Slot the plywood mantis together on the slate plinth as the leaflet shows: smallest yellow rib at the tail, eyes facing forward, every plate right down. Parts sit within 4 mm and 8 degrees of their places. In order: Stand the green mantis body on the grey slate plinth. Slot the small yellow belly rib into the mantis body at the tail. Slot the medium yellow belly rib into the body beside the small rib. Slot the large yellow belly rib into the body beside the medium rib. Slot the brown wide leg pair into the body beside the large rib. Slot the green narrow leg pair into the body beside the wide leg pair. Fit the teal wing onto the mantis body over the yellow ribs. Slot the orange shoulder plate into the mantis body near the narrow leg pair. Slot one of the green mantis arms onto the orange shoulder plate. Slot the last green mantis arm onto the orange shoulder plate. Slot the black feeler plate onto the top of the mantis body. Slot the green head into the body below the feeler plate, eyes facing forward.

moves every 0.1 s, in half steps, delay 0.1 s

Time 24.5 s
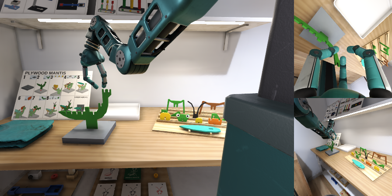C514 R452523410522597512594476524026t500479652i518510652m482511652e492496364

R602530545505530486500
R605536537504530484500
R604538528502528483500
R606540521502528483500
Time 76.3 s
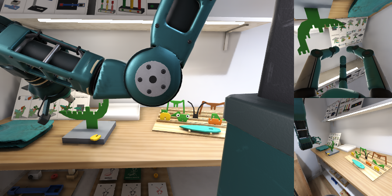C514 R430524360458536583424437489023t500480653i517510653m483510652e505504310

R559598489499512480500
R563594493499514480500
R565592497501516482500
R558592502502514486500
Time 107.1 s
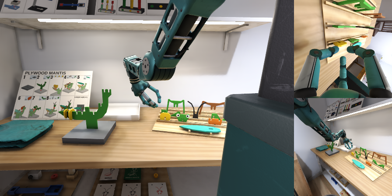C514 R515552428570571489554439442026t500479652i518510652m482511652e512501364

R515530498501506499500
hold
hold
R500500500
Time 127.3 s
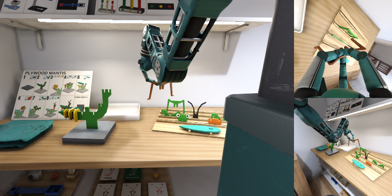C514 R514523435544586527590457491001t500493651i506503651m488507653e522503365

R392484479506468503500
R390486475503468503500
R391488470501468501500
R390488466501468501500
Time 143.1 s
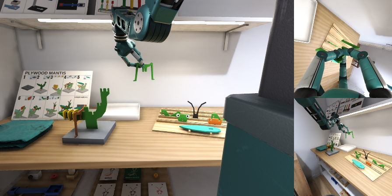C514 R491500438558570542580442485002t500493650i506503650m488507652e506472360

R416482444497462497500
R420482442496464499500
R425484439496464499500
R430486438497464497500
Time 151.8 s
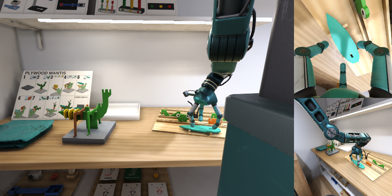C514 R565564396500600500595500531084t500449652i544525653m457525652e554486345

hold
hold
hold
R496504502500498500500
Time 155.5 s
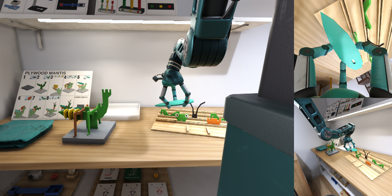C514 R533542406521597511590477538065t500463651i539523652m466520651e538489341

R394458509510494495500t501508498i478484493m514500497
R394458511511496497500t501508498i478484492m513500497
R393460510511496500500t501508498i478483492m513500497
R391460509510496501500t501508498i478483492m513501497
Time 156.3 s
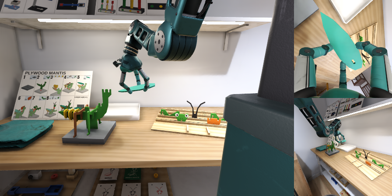C514 R489526410522594525586469539065t500463651i539523652m465520651e520486345

R391468489507496507500t501508498i478482492m514502497
R392470485507496507500t501508498i479482493m514503498
R392470479506496508500t501508498i479482493m514503498
R393474472506496508500t501508498i479482493m514504498
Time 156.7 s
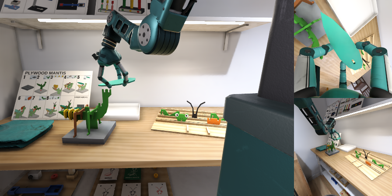C514 R466519408518593531587470540065t500463651i539523652m465520651e510482347

R394478468505496510500t501508498i479481492m514504498
R394484462505496510500t501508498i479481492m514504498
R395490458503496511500t501508498i479481492m514504498
R403504454503496511500t501508498i480481493m514505498
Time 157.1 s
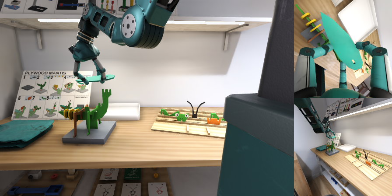C514 R443515401512593535587474541065t500463651i539523652m465520651e499477346

R418520457502496510500t501508498i480481493m514505498
R439536466502496507500t501508498i480481493m514505498
R462546476503498506500t501508498i479481492m514505498
R480546487502498504500t501508498i480480492m514505498
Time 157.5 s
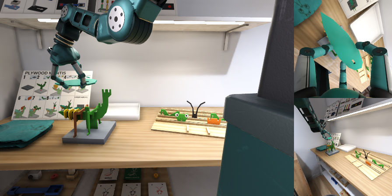C514 R427520393506593536587478543065t500463651i539523652m465520651e492475342

R493538493t501508498i480480493m514505498
R499524499t501508498i480480493m514505498
R501512499t501508498i480480493m514505498
Rt501508498i480480493m514505498
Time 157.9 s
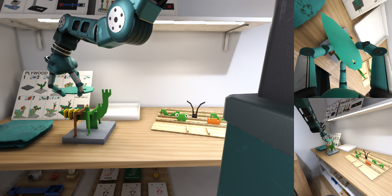C514 R426527392505593537587479543065t500463651i539523652m465520651e492476341

Rt501508498i480480493m514505498
Rt501508498i480480492m514505498
R500504500t501508498i481480492m514505498
R500516500t501508498i481479492m514505498e500518500
R500534500t501508498i480479492m513505498e500536500
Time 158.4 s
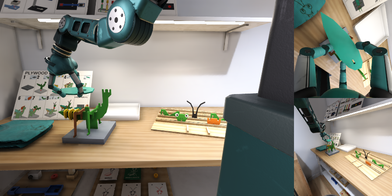C514 R426528392504593536587479543065t500463651i539523652m465520651e493476341

R500548500t501508498i481479493m513505498e500548500
R500552500t501508498i481479493m513505498e500546500
R500550500t501508497i480479492m513505498e500544500
R500540500t501509498i480478492m513505498e500542500
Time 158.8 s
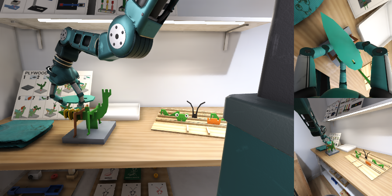C514 R426538392505593536587479544065t500463651i539523652m465520651e493484341

R500522500t501509498i481478492m513505498e500536500
Rt501508498i481478492m513505498
Ri481478492m513505498
Rt501509497i481478492m513506498
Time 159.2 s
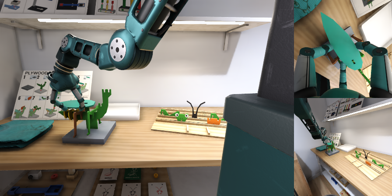C514 R426542392504593537587479544065t500463651i539523652m465520651e493491341

Rt501509497i481478492m513506498
Ri481478492m513506498
R501502501t501508498i482478492m513506498
R501504501501502501500t501508498i482478492m513506498
R501506501500502503500t501508498i481478492m513506498
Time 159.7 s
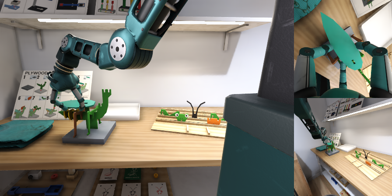C514 R426542392504593537588479543065t500463651i539523652m465520651e493491341

R503506500502502504500t501509498i481478492m513506498
R503506503t501509498i481478493m513506499
R503506503502500504500t501509498i482478493m513506499
R503506503500500503500t501509498i481478493m513506499
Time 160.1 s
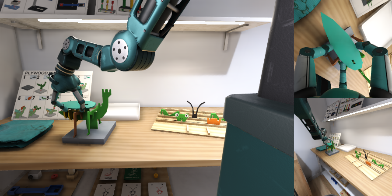C514 R426543392503593537589480542065t500463651i539523652m465520651e494492340

R503506500t501509498i481478492m514505498
R500506500i481478492m514505498
R500506500t501509498i481478493m514506498
Rt501509498i482478493m513506498
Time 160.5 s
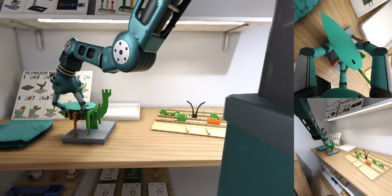C514 R426545392502593537589481542065t500463651i539523652m465520651e495493340

R500502503t501509497i482478492m513506498
R500500503t501509497i481478492m513506498
R499500504t501509497i482478492m513506498
R500498503492500500500t501509498i482478493m513506499
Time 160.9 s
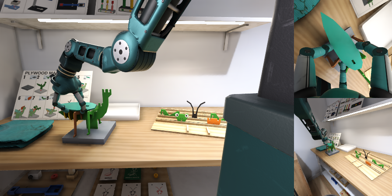C514 R426545393502593537589481542065t500463651i539523652m465520651e495492340

R502498504480500501500t501509498i482478493m513506498
R500498506472500501500t501508498i481478493m513506499
R500498506469500501500i481477492m513506498
R502496504469500501500t501509497i481478492m513506498
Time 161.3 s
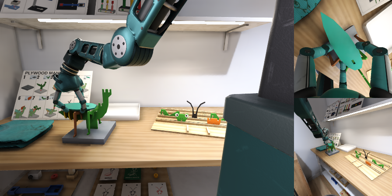C514 R426545393501597524589488544065t500463651i539523652m465520651e493489345

R502496504470500503500t501509497i481478492m513506498
R500498503475500501500t501509498i482478493m513506499
R500500500480500501500t501509498i482478493m513506498
R500500500489500500500t501509498i481478493m513506498
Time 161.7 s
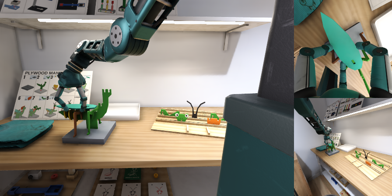C514 R426545393500600505589498546065t500463651i539523652m465520651e490482353

R500500500494500500500i481477492m513506498
R500498500t501509498i482478493m513506499
Rt501509498i482478493m513506499
Rt501509497i481478492m513506498
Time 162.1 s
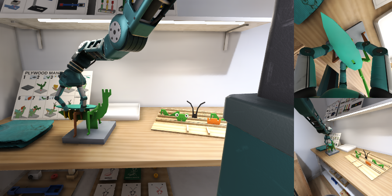C514 R426545393500600501589500546065t500463651i539523652m465520651e489479355

R501502499t501509497i481477492m513506498
R501506499t501509498i481478493m513506498
R500508500t501509498i482478493m513506498
R501508501t501509498i482478493m513506498
R501506501500502500500t500504499i490490498m505501500
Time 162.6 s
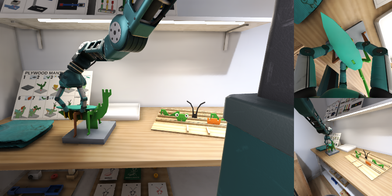C514 R426546393500600501589500546065t500463651i539523652m465520651e489479355

Rt500500499i499500500m500500501
Rt500499500i501500500m499500500
Rt500499500i501500500m499501500
Rt500498500i501500500m498501500
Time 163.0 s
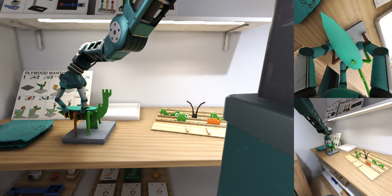C514 R426546393500600501589500545068t500462651i541524652m464521652e489479355

Rt500497500i501501500m497502500
Rt500496500i502501500m496502500
hold
Rt500495501i501500500
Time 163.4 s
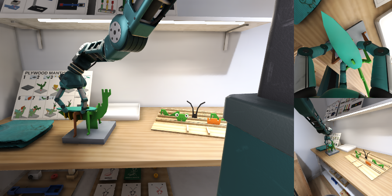C514 R427546393500600501589500545073t500458651i543525652m462522651e489479355

hold
R499496501t500497501i498499500m499501501
R499488504t500498500
R497478506
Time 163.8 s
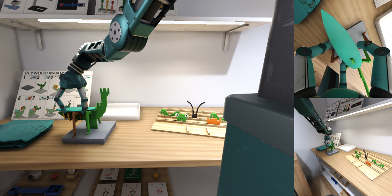C514 R426546393500600501589500545078t500454652i543525652m460523652e489479355

R499468507t500499500
R499454513t500506500i496497500m505497500
R502438521t500512500i491495500m510494500
R510432531501502499500t500512500i490494500m510494500
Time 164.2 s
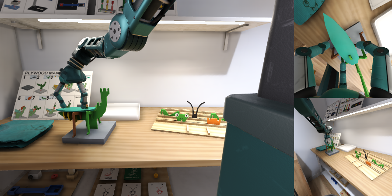C514 R426540395500600501589500545077t500454652i541524652m460523652e489478356

R526438540503506497500t500511500i490494500m510494500
R547454549503512497500t500511500i490494500m510494500
R572470558504518496500t500511500i490494500m510494500
R589490560505520494500t500507500i490494500m509495500
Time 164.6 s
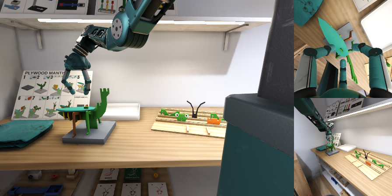C514 R431527403501600502591498541047t500469652i529517652m472516652e491476360

R599504555505522491500t500504500i496498500m504497500
R604514550507522490500t500503500i496498500m503498500
R606520541507524490500t500502499i497498499m503498499
R609524532507524493500t500506497i492495496m509495496
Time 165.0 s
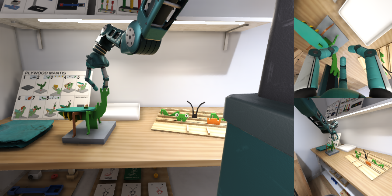C514 R451527414507600506596492527030t500477652i521512652m480511653e501482362

R611526527505524491500t500501500i499500500m501499500
R613528522505524491500t500503500i496498499m504498499
R611528518507526490500t500505499i493496498m507496497
R611528512505526491500t500498501i502501501m497502501
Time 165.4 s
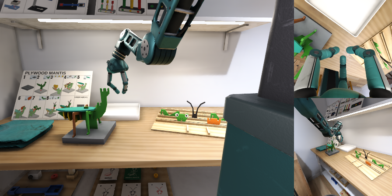C514 R474532420513599508599486509021t500481651i516509651m485509651e512489360

R612526511504526490500
R615526508504528490500i506503503
R615526505505528488500
R613526504505528488500
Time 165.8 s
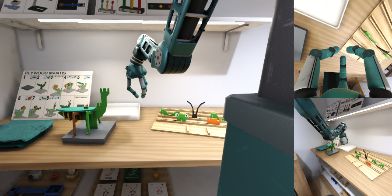C514 R498538422521597508597480490024t500479652i517510652m483510652e522496355

R613526504504528487500
R612526503502528489500
R613526501502528489500
R613524501504528487500
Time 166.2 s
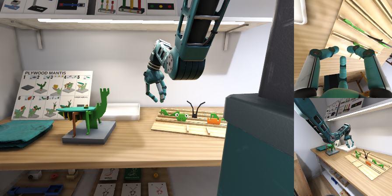C514 R522543423530595505591473470026t500479652i519511653m482510652e531499351

R613526498504528487500
R613526495502526489500
R614528491501526487500
R613530487501526487500
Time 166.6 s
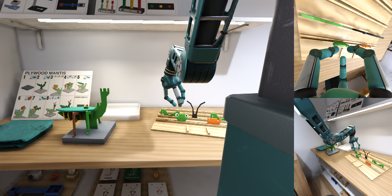C514 R545548422538593500581467452026t500479652i519511653m482510652e537501349

R610532484501526487500
R603534480501522487500
R590534477500518489500
R568534479500514492500
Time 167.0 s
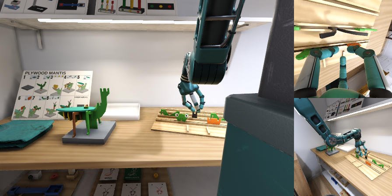C514 R568555418545589493568461438026t500479652i519511653m482510652e543501347

R546532485500508494500
R525526490500504494500
R510512495500502497500
hold
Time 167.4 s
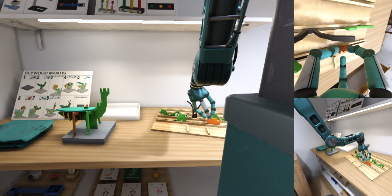C514 R579561415548587489562457434026t500479652i519511653m482510652e546502346

hold
hold
R500508500500498500500
R501518501
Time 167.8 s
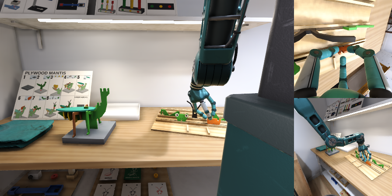C514 R579562415548587489561457434026t500479652i519511653m482510652e546502346

R503524500
R506522500
R504516498
R503510500
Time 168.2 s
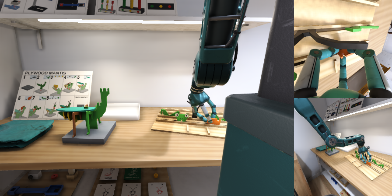C514 R580566415549587489562457434026t500479652i519511653m482510652e546502346

hold
R501502501
hold
R500500500t500504500i495497499m503498500
Ri495497499
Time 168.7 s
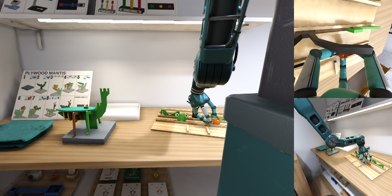C514 R581567415548587489562457434025t500479652i518511653m482510652e547501346

Rt500505500i495497500m504498500
Rt500504500i496498500m504498500
Rt500504500i496498500m504498500
Rt500504500i496498500m504498500
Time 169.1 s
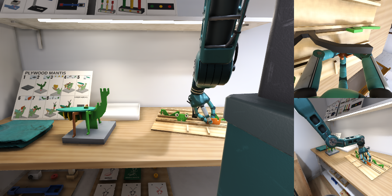C514 R580567415548587489562457434014t500485652i512507652m486508652e547502346

Rt500505500i496498500m504498500
Rt500505500i496497500m499500500
Rt500506499i495497499
Rt500507499i495497499m500500499
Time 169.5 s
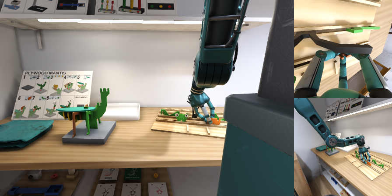C514 R580567415548587489562457434009t500487654i509505653m486508653e547502346

Rt500508499i495497500
Rt500506497i495497497m507496497
R500496497t500511493i488493491m515492492
R500490497t500516489i482489485m521488487
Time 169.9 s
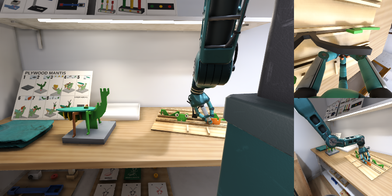C514 R580567415548587489562457434005t500491654i506503653m486508653e547502346

R501478499t500517489i481489485m523487485
R500468500t500513492i484491488m519489488
R493464499500498500500
R480462495500496500500t500510494i487492491m515491491
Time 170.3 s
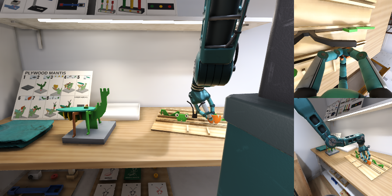C514 R580562415548587489562457434001t500493652i505503651m488507652e547502346

R457460496500490500500
R430460496500482500500
R409464495500474500500t500512493i485491489m518490489
R396468491500472500500t500514492i483490488m520489488
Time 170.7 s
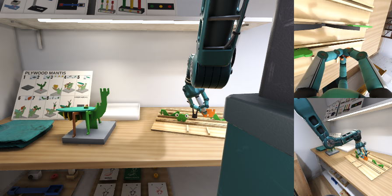C514 R570554414549587494568458440002t500493652i505503651m488507652e543503343

R393470489499470501500t500515491i481489486m521488486
R393472483499468501500
R394474476499466501500
R396474472499466501500
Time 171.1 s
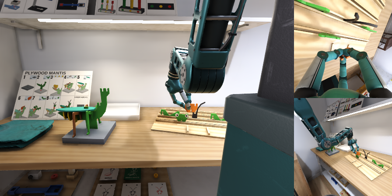C514 R548548412549587506580458457001t500493651i505503651m488507652e537506337

R397474467499466501500
R397474465500466500500
R399474459499464499500
R401474457499464501500
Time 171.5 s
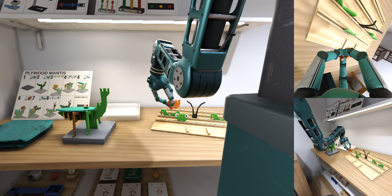C514 R526542405546587518588458478001t500493651i505503651m488507652e532507332

R403474454499462501500
R406476451499462501500
R406476451499462501500
R409476451499462501500
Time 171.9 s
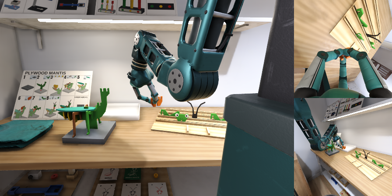C514 R506537396540587529591458503001t500493651i505503651m488507652e528508328

R409476451500462500500
R412478451500462500500
R414478451500462500500
R414478451499462501500
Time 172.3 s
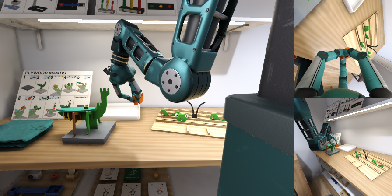C514 R487532386530587539586457528001t500493651i505503651m488507652e523508326

R413480453499462501500
R412480457500462503500
R412482463503462503500
R415486468503462503500t500510494i487493491m515491491
